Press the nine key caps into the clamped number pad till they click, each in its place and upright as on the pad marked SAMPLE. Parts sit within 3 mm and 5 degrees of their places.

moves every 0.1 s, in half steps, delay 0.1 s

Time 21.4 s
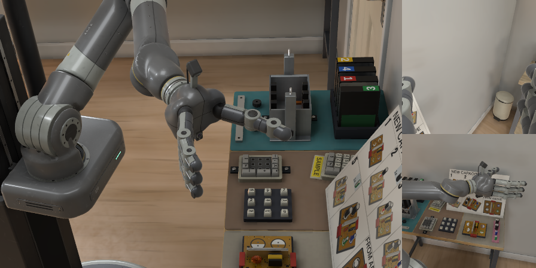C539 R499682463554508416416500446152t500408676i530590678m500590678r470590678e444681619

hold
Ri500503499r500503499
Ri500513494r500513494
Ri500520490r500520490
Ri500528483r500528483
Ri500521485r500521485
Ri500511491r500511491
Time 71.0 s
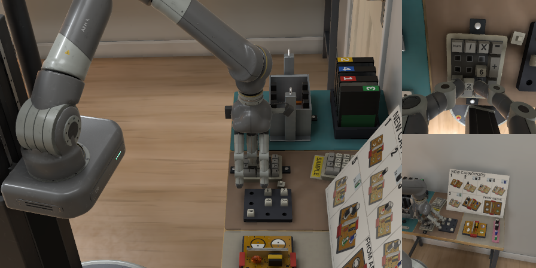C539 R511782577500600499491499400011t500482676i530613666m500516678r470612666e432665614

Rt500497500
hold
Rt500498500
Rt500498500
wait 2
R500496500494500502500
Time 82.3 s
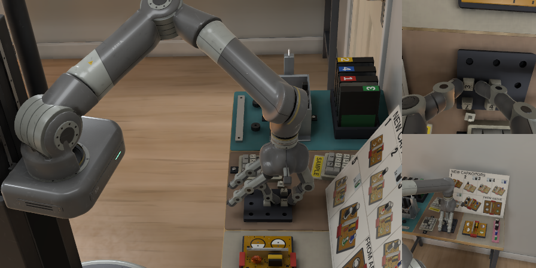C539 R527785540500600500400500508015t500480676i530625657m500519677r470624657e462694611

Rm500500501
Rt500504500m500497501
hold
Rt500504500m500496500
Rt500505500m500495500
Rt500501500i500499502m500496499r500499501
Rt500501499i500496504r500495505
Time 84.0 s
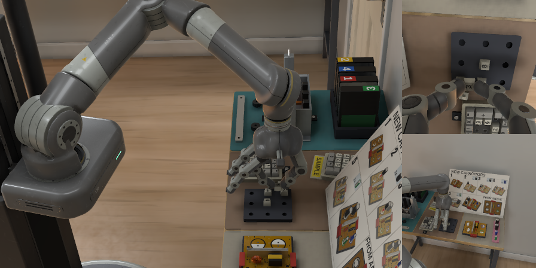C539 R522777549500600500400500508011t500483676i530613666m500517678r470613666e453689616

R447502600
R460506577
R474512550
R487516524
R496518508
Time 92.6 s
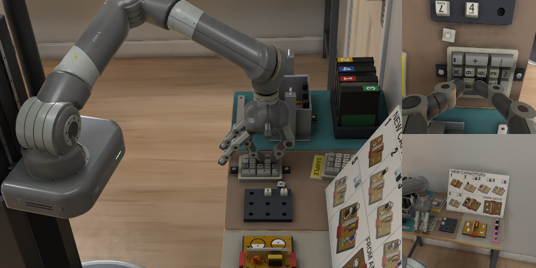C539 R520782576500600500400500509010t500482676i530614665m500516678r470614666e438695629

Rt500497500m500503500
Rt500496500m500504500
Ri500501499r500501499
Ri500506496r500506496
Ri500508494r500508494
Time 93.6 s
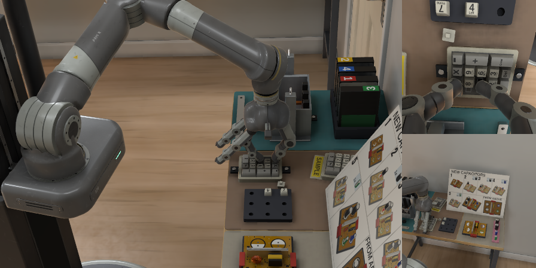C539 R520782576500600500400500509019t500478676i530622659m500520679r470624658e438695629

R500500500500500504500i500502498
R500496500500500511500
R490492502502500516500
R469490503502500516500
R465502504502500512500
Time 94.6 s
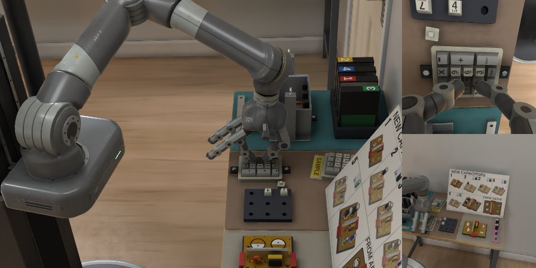C539 R515782577490600501401490509015t500481673i530625657m500520679r470625657e440692627

Rt500494504
R494512500500500504500t500495503m500497499
R492492501498500501500t500500501i500497503m500490496r500497503
R495478491500502494500t500506498i500493506m500483493r500493506
R500474477499500485500t500510496i500493506m500483493r500493506
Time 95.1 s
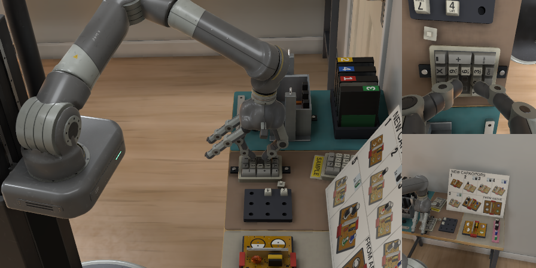C539 R514781577492600500401492509012t500479675i530624658m500514676r470624658e438692628

R504482454499500485500t500499501i500503498m500508503r500503497
R509492433t500495503
R514498416499500498500r500505495e548494469
R512500412e553496465
R509506426e548498468
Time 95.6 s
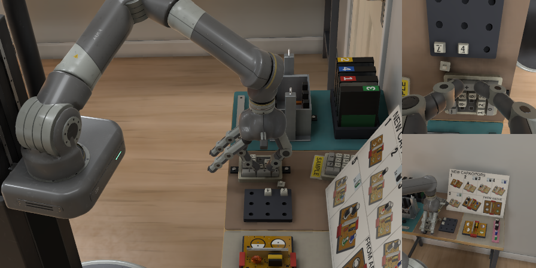C539 R516777560500600500400500509015t500480676i530624657m500518678r470624657e441689624

R508518446e539506477
R505520468
R501510487
hold
hold
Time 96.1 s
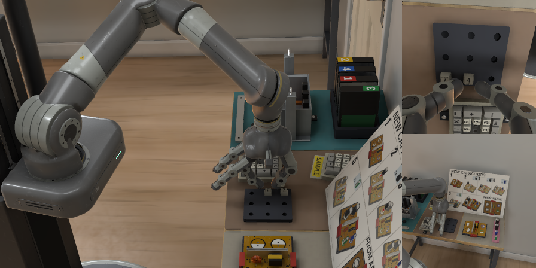C539 R518780550500600500400500509016t500479676i530625657m500519678r470624657e450690619

hold
R500514500
R500526500
R500524500
R500516500
R500508500
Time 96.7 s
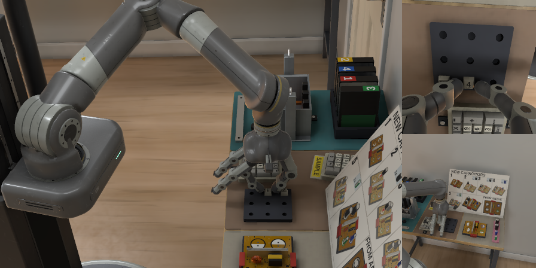C539 R518784550500600500400500509016t500479676i530625657m500519678r470624657e451692619

R500504500
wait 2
Rt500504500m500495500
hold
Rt500504500m500495500
Rt500501500m500499500
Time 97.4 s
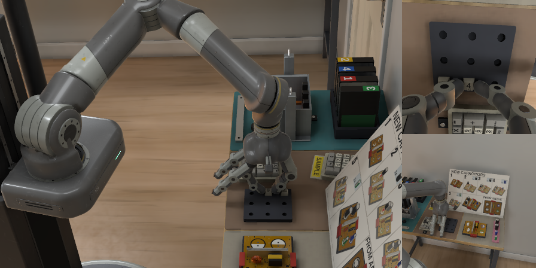C539 R518785550500600500400500509013t500481676i530625657m500517678r470624657e451693620

Rt500502499i500497503m500496498r500498502
Ri500494505r500497503
R498502501t500503499i500493506m500495498r500496504
R498496501i500494505m500496499r500494505
R497488499i500494504r500493506
R499478498r500493505
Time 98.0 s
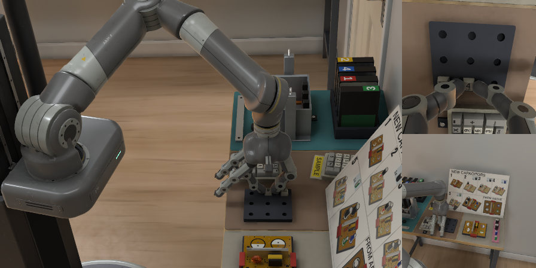C539 R518785550500600500400500509010t500482676i530618663m500515678r470620661e451692620

R500470506500486500500
R499466520500462500500
R497472537501438502500
R495486557501418502500
R497498572500406500500
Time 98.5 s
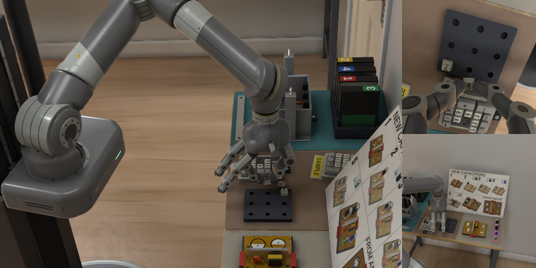C539 R518778553500600500401500489010t500482676i530614665m500515678r470613666e446683618

R494500581500404500500e453456500
R493500579500404500500e456460497
R493500575500404500500i500499501
R495502562500414500500
R497506544503430501500
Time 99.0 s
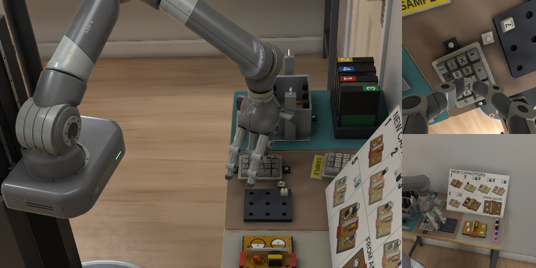C539 R516778575500600499455499411010t500482676i530614665m500515678r470613666e435670617

R499514526503454501500
R499518509500480500500
R499516503
R500510500
R501506497
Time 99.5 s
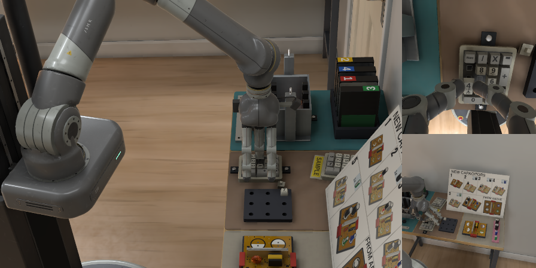C539 R515781582500600499491499400010t500482676i530613666m500515678r470613666e434667614

hold
hold
hold
R498504501
R498506501
R500504500
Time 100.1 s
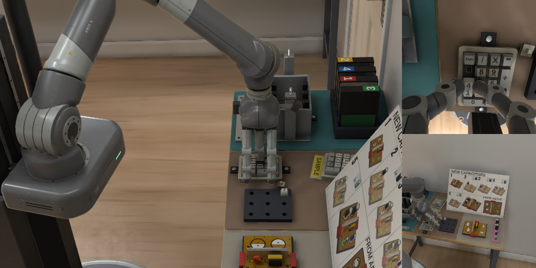C539 R516782582500600500491500400010t500482676i530613666m500515678r470613666e434668615

hold
R500500500
hold
Rt500502499m500497499
Rt500501500m500499500
Rt500499500m500501500
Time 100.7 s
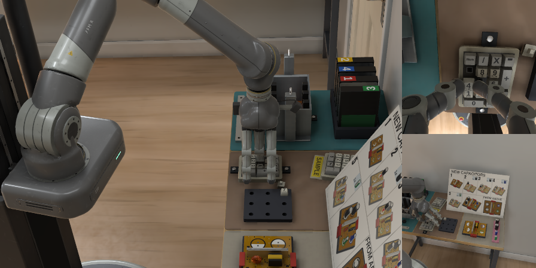C539 R516783582500600500491500400010t500482676i530613666m500515678r470613666e434668615

Rt500498500m500502500
Rt500496500m500503500
Rm500503500
Ri500504497m500503500r500504497
Ri500508494r500508494
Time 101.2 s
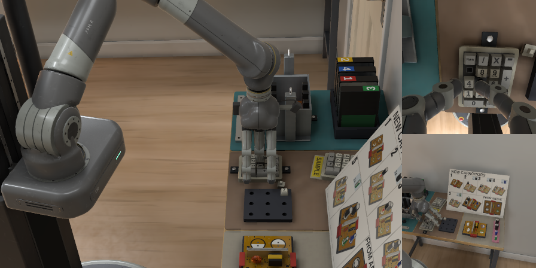C539 R516783582500600500491500400016t500479676i530613666m500518678r470613666e434668615

Ri500509493r500509493
Ri500508494r500507495
Rr500504497
Rr500502498
Ri500500499
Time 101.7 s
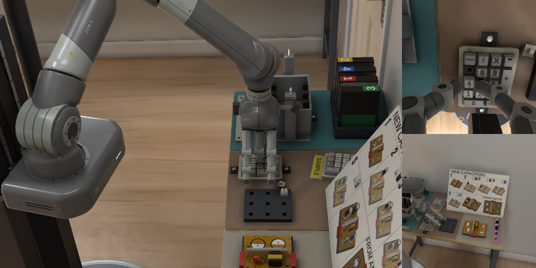C539 R516783582500600500491500400019t500478676i530624657m500520678r470624657e434668615

R500500500500498500500r500502498
R500492500494498500500i500501499r500503497
R499484498487500500500r500503497
R499486481485500501500r500505496
R499494462485500501500r500503497
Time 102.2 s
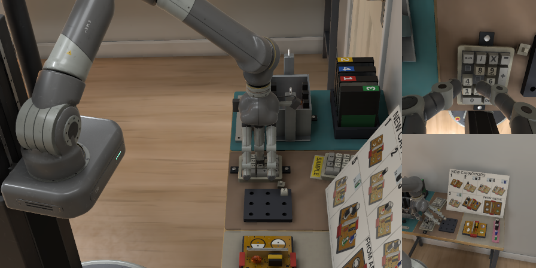C539 R515781581500600494491494401019t500478676i530625657m500520678r470620661e433669616

R499516468r500505496
R498534490r500504496e511524513
R497530497498500501500e507522512
R498526494t500497502
Rt500495503r500504496
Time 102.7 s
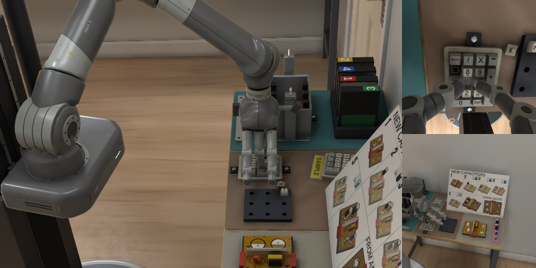C539 R516782577500600490491490401016t500481673i530625657m500520678r470622660e433671618

Rt500494504
R498520494t500494504
R497502492498500501500t500493505
R497484492503504501500t500493505
R502476489510526498500t500494504
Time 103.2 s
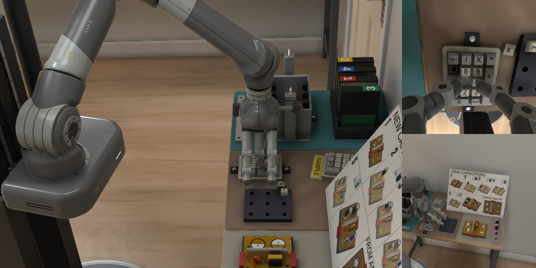C539 R515781576499600491491491401020t500477676i530625657m500520678r470622660e433670617

R511476483516554496500t500499500
R517488472511580496500t500503498
R525498463504596499500
R529500457502604499500
R532500454500606500500e544570520
